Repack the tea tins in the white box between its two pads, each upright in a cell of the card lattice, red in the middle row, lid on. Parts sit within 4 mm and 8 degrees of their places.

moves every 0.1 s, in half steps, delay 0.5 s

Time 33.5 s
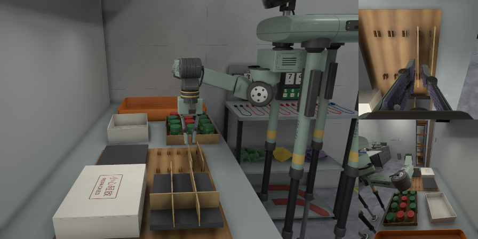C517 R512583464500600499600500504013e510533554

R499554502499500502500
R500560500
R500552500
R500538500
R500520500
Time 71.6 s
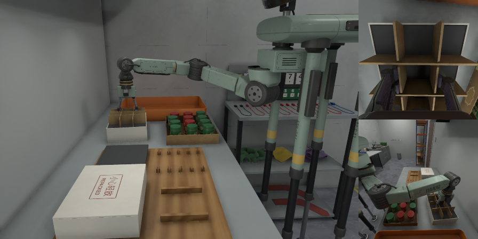C517 R439588555499600501599501513059e527536580

R500510500
R500512500
R500512500
R500512500
R500510500
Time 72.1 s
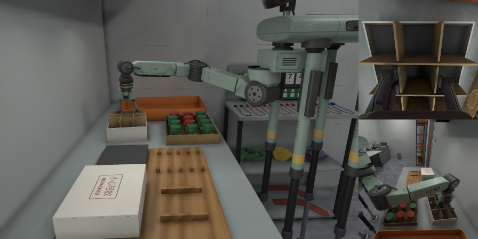C517 R439591555499600501599501513059e527538580

R500512500
R500510500
R499512502
R499510502
R500512500
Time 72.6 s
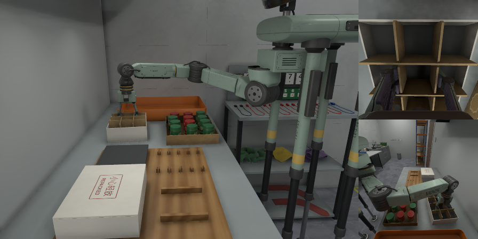C517 R439594555499600501599501513059e527539581

R500510500
R500510500
R500508500
hold
hold
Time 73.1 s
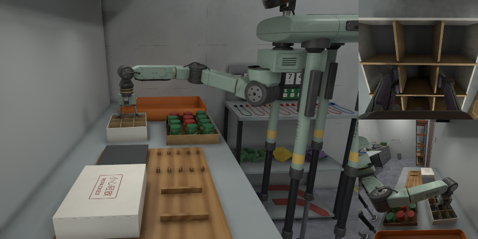C517 R439597556499600501599501513059e527541581

hold
hold
hold
hold
hold
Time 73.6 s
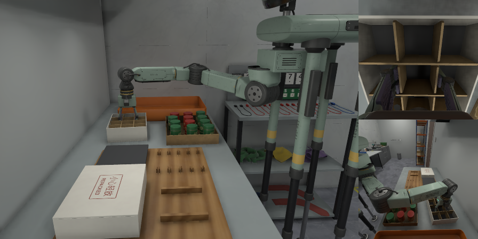C517 R439599555499600500599501513059e527542581

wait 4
R500500500500500500513
hold
hold
hold
R500496500
R500486500
R500472500
R500450500
R500432500
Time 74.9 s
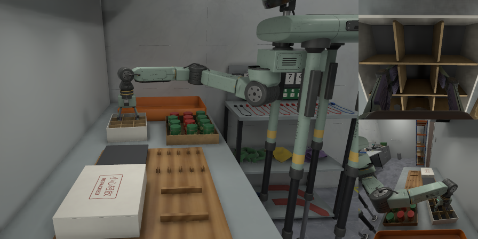C517 R439599555499600500599501513072e527542581

R500420500
R508424495500498500485
R534434478500494500500
R561450461500488500500
R583474450500484500500
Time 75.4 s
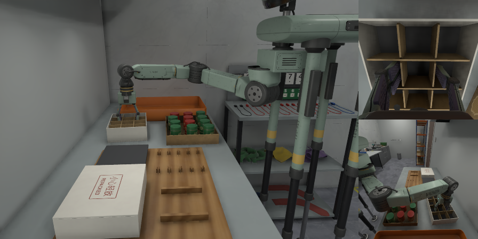C517 R439594556499600500599501513072e527539581

R594492443501482498500
R600502439499482497500
R598502438499482497500
R598502436499482497500
R598502436499482497500
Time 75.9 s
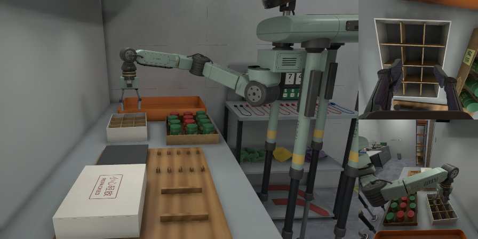C517 R444577553498600500599501516066e531530582

R600502437499482497500
R600502439500482496500
R597506440500482496500
R587514445499484497500
R556530465497490497500
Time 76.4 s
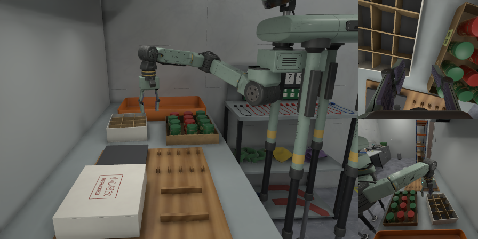C517 R471575536498600501594502533057e543527591

R526536482497494497500
R508526495
hold
hold
hold
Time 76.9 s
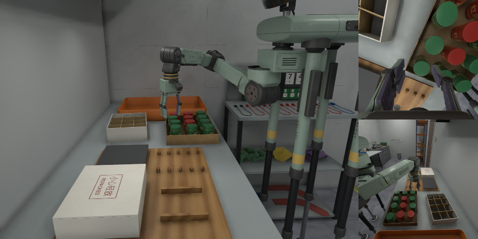C517 R494575522499600501589501546057e548526594

R496512499
R494524498
R496534499
R498536499
R500534500
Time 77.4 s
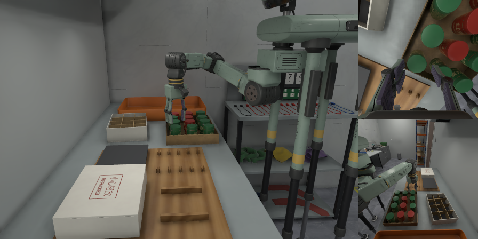C517 R499581519500600500587500550057e548529594

R500528500
R500516500
hold
hold
R500500500500500500486
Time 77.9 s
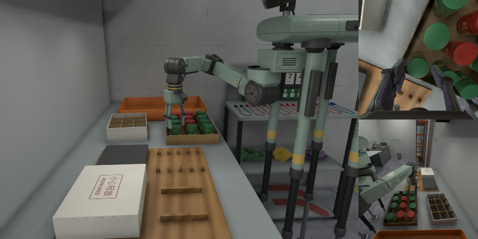C517 R499587518500600500587500550057e547532595

hold
hold
hold
hold
hold
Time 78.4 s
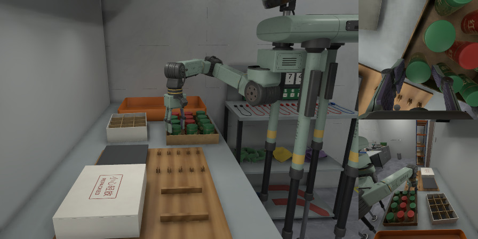C517 R499591518500600500587500550057e547533595

R499500502500500500495
hold
hold
hold
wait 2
R500488500
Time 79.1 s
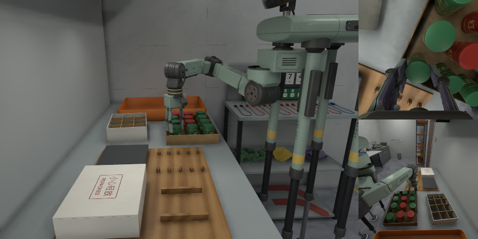C517 R499591518500600500587500550047e547533595

R501474498
R500454500
R500436500
R500426500
R496422500
R474428505
R448440513
R420464519
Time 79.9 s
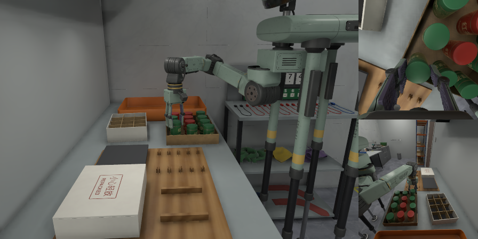C517 R498584518500600500587500550047e547531595

R406488523
R399500524
R400502527
R401500525
R406504523
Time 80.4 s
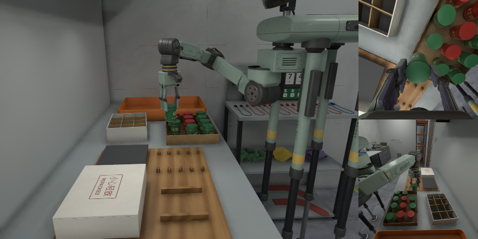C517 R491566520500600499587500550047e546523591

R429512518
R456518514
R481512506
hold
hold
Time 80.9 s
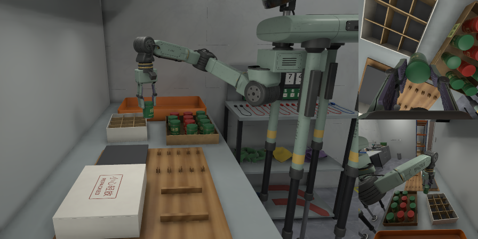C517 R465565526501600499587499550047e534524583

hold
R502518501
R502536501500502500500
R500552500
R500558500
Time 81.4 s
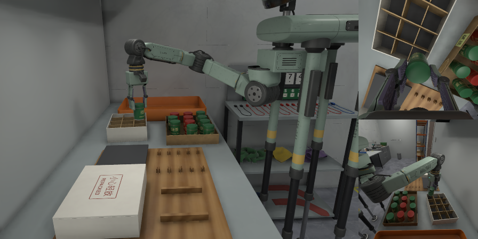C517 R457568529500600500587500550047e529526579

R500560500
R502556501
R500540500
R500526500
R500512500
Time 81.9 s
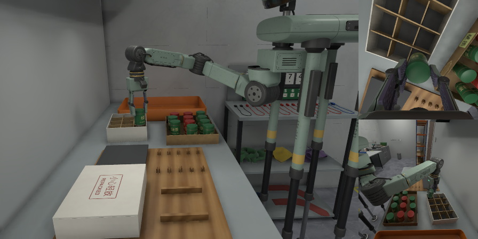C517 R457576529500600500587500549047e530529581

hold
hold
hold
R500500500500500500510
hold
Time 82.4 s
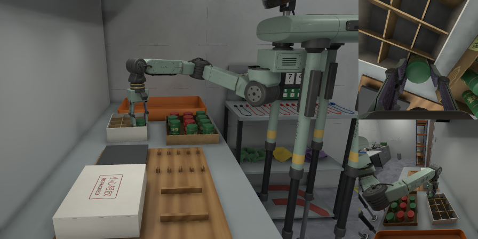C517 R457587529500600500587500549047e529535582

hold
hold
hold
hold
R500486500
R500460500
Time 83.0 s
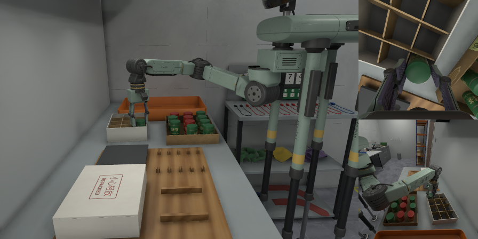C517 R458587529500600500587500549055e530535583

R514442497
R541444494
R569458492
R588480488
R597496487
R600502484
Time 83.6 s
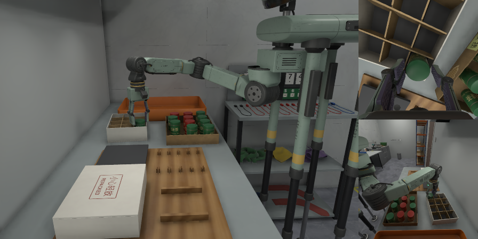C517 R458583529500600500587500549057e530534582

R602502485
R602502485
R601502486
R604502485
R599506486
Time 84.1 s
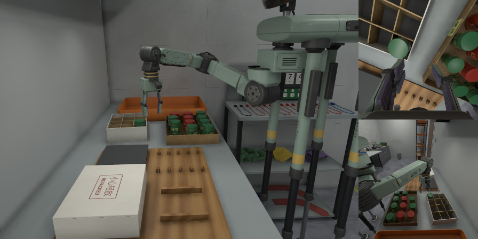C517 R475575526499600500587501549057e539528589

R595512486
R574522489
R543532493
R514530497
hold
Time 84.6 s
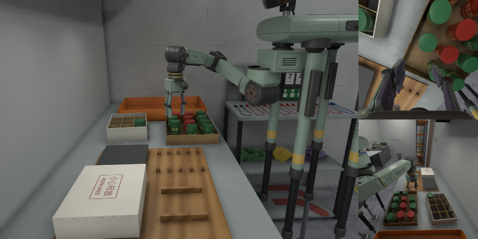C517 R499575523499600500587501549057e552527596

R500504500
hold
hold
R500512500
R500524500
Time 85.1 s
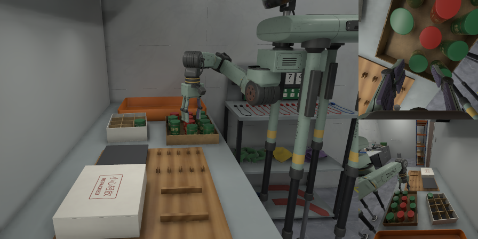C517 R517580520499600500587501549057e559529600

R500532500500498500500
R500536500
R500534500
R500528500
R500516500
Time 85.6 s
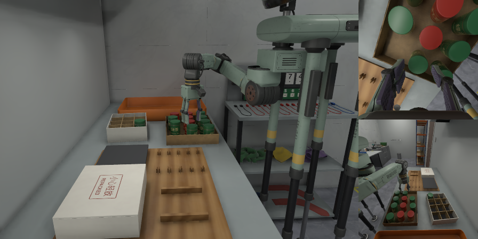C517 R517583520500600500587500549057e559530600

Re503494499
hold
R500498500500500500486
hold
R500500500
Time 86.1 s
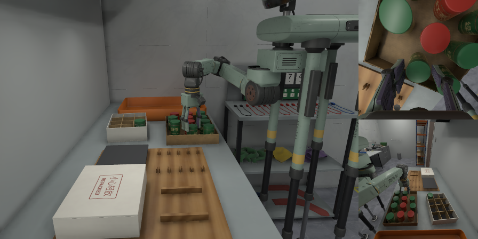C517 R517591520500600500587500550057e558534601

hold
hold
hold
R500500500500500500495
hold
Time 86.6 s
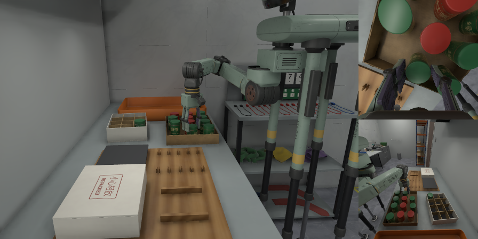C517 R517591520500600500587500550049e558533601

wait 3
R500490500
R500476500
R500454500
R500438500
R500426500
R497422501
R475428510
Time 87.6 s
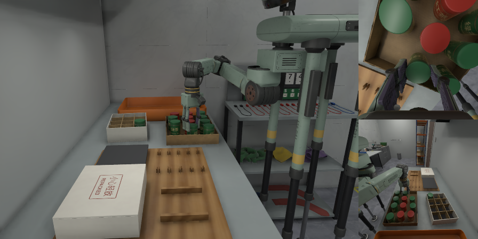C517 R517589520500600500587500550047e559533601

R446438518
R421464528
R408488534
R403500537
R402502538
